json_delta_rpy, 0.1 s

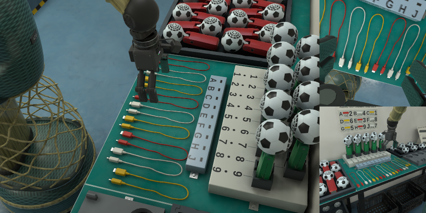R 691 -338 194, 9 -2 -100, -17 -99 0, 112. Camera 798 -1071 889, -9 68 -73, 100 8 -5

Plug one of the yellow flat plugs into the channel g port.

{"arm": {"position": {"x": -3.2, "y": -5.4, "z": -2.3}, "rotation": {"roll": 0.5, "pitch": 1.8, "yaw": 0.0}, "grip": 0.64}}
